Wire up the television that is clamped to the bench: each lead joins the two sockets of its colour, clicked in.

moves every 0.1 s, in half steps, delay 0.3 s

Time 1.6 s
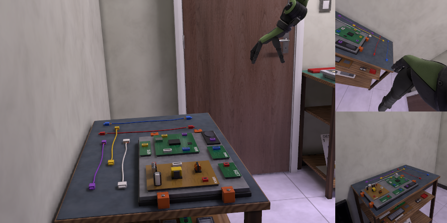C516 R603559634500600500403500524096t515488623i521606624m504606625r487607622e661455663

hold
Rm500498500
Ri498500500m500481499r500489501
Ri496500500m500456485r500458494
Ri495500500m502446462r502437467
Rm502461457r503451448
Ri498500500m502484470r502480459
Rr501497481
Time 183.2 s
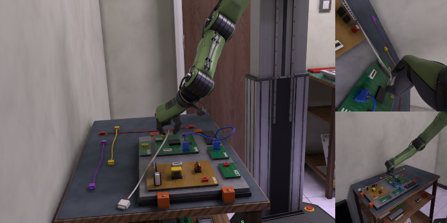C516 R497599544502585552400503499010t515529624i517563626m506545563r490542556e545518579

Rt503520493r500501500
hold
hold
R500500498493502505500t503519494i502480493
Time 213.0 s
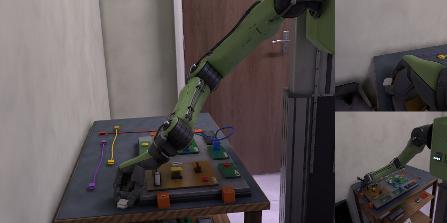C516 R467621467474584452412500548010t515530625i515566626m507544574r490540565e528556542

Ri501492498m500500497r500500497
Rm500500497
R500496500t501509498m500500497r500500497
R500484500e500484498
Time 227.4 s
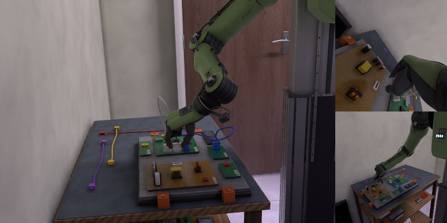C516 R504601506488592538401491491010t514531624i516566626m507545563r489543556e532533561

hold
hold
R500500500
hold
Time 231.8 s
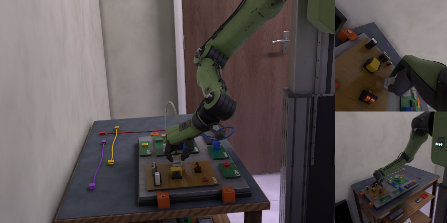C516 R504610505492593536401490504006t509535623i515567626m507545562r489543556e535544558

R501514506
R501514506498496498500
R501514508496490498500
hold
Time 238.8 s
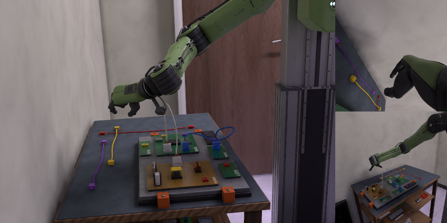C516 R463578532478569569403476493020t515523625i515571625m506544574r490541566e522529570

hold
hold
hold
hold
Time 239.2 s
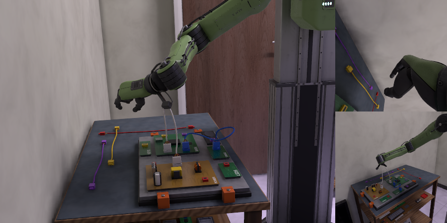C516 R465578541476569568404476490020t515523625i515571625m506544574r490541566e523529578

hold
R486498513504502498500 B500500500
R467500522508504497500
R441502539517508492500
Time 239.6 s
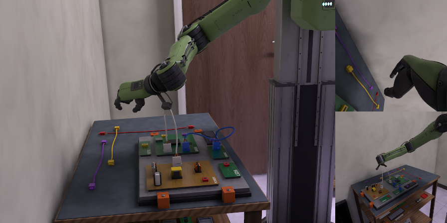C516 R465578540476569568403476490020t515523625i515571625m506544574r490541566e523529578

R423502558522508486500
R415502573522508484500
R418500579520506484500
R422498582518502482500
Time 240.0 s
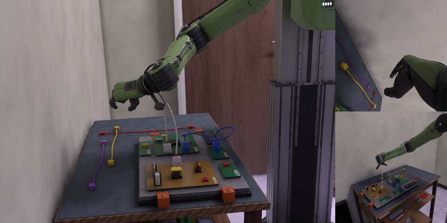C516 R456578547482564575402481492020t515523625i515571625m506544574r490541566e522528575

R428496580514498483500
R446496566510498487500
R464496546505498493500
R483496524502498496500
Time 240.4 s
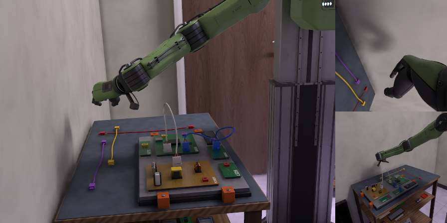C516 R442578561491556583400493494020t515523625i515571625m506544574r490541566e521526571

hold
hold
hold
R500500500
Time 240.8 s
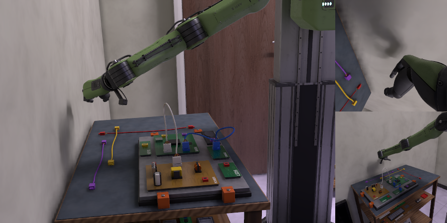C516 R434577572494552585400500493020t515523625i515571625m506544574r490541566e520523568

R500506500e500508500
R500518500e500520500
R500534500e500534500
R500546498e500544500
R500556498e502550500
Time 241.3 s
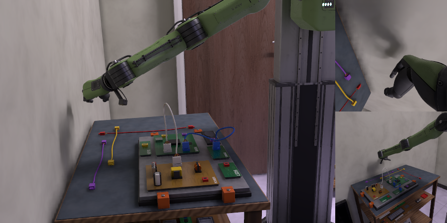C516 R434578572494552585400500493020t515523625i515571625m506544574r490541566e520524568

R500558500e502552500
R500554500e502550500
R498546500e500546500
R498546498e500546500
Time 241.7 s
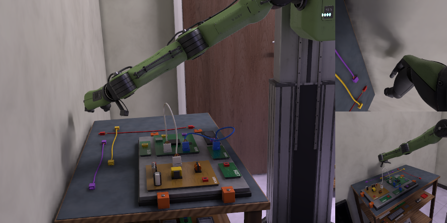C516 R434590572494552585400500493020t515523625i515571625m506544574r490541566e521535568

R498546498e500546500
R500546498e500546500
R500548500e500546500
R498546500e500546500
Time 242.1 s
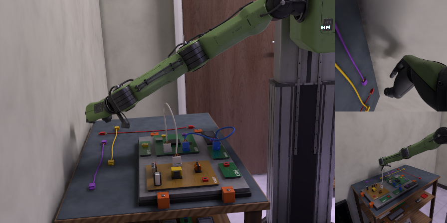C516 R434599572494553585400500492020t515523625i515571625m506544574r490541566e521542568

R498542500e500544500
R498532498e498538500
R500518498e498524500
hold
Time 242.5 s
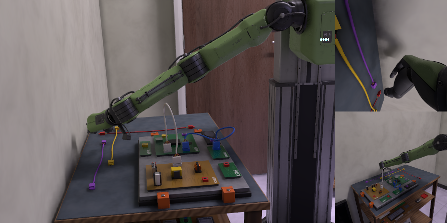C516 R434608572494552585400500493020t515523625i515571625m506544574r490541566e521552568

hold
hold
hold
hold
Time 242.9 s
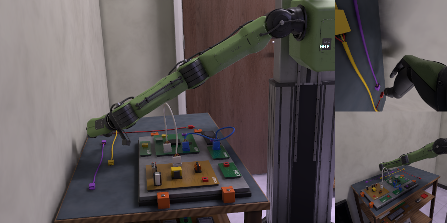C516 R434611572494552585400500493020t515523625i515571625m506544574r490541566e520557568

R501510512
R499520524
R499528530
R496530532498500500500
R496530532
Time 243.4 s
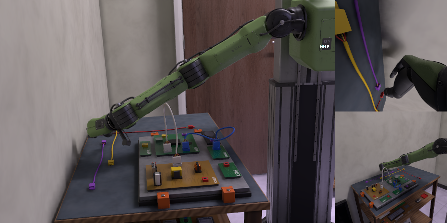C516 R434613573494552585400500493020t515523625i515571625m506544574r490541566e521558568

R499526528498498500500
R500522520498498500500
R498516514
R499510508498500500500
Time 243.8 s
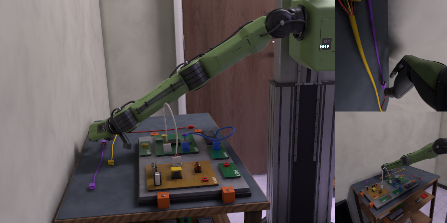C516 R434619580494553585400500493020t515523625i515571625m506544574r490541566e521560569

R500506504
hold
hold
R500498500
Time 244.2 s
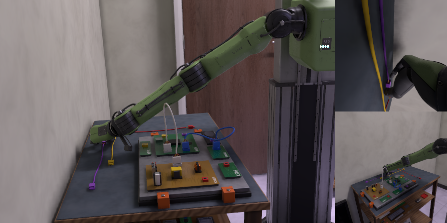C516 R433622582494554584400500492020t515523625i515571625m506544574r490541566e522561569

Rt500499500
hold
R500498500
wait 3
Rt500506500i500495500
hold
Rt500506500i500495500
Rt500505500i500495500
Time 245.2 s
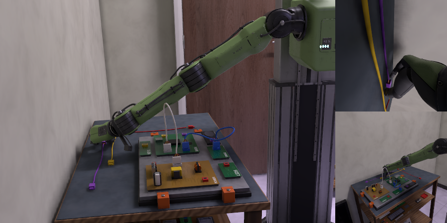C516 R433622583494554584400500492020t515522625i515571625m506544574r490541566e522561569

Rt500505500i500495500
Rt500505500i500494500
Rt500505500i501494500
Rt500503500
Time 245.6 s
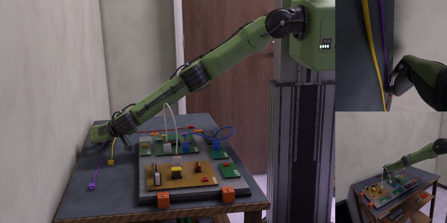C516 R433622583494554584400500492008t515531625i515563626m506544574r490541566e522561569

Rt501508497i501492497m500500499r500500499
Rt501515494i502485494m500500497r500500497
Rt502521492i503480492
Rt502520493i503481493m500500497r500500497
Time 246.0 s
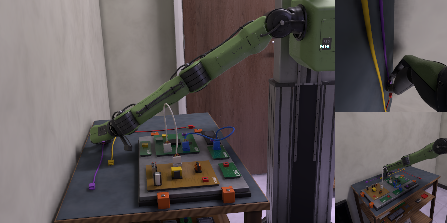C516 R433622582494554584400500492004t515533625i516561626m506544574r490541566e522561569

Rm500500497r500500497
Rm500500497r500500497
Rm500500497r500500497
hold
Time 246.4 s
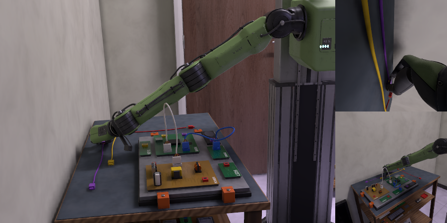C516 R433622583494554584400500492003t515534624i516559625m507544570r490541562e522561569

Rm500500497r500501497
hold
Rt503520493m500500497r500501498
hold
Rm500501497r500501499
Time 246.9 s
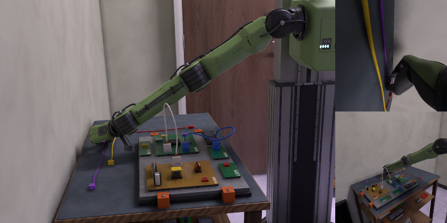C516 R433622583494554584400500492003t515534624i516559625m507544566r490542557e522561569

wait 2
R500496500
R500486500e500486502
R500470500e500470502
R502456500e500458502
R504446500e500452500
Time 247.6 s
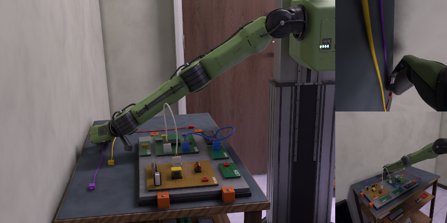C516 R433622583494554584400500492003t515534624i516559626m507545563r490543556e522560569

R502440500e498448500
R502446500e498452500
R502452502e500454500
R504454502e500454500
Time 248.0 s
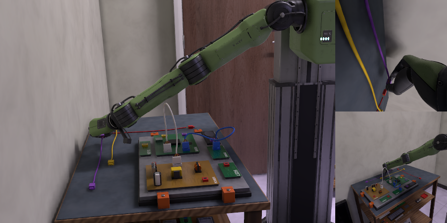C516 R433612582494554584400500493003t515534624i516559626m507545563r490543556e522550569

R502448502e500454500
R502448500e500454500
R502452500e500454502
R504458500e502456502
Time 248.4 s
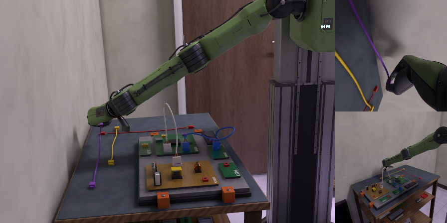C516 R433602583494553584400500493003t515534624i516559626m507545563r490543556e522540569

R504466500e502462502
R502480500e502476502
hold
hold
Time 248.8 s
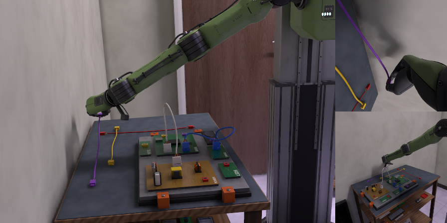C516 R433592583494554584400500493003t515534624i516559626m507545563r490543556e522531569

hold
R500498500
hold
B497500500
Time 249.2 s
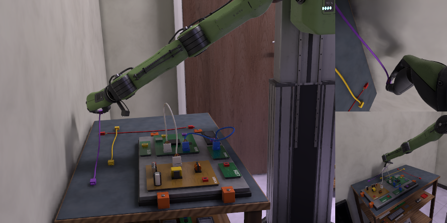C516 R433591583494554584400500492003t515534624i516559626m507545563r490543556e522530569

B489500501
B477500502
B465500504
B454500505
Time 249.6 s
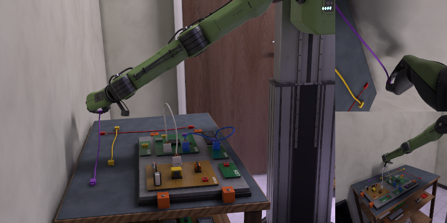C516 R433591583494554584400500492003t515534624i516559626m507545563r490543556e522530570

B445500506
B438500506
B434500507
B431499507
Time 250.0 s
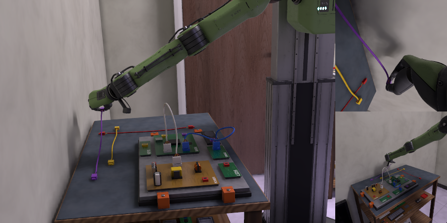C516 R434591596493554584400500491003t515534624i516559626m507545563r490543556e522530587

B430499507
B432500506
B436500505
B442500506
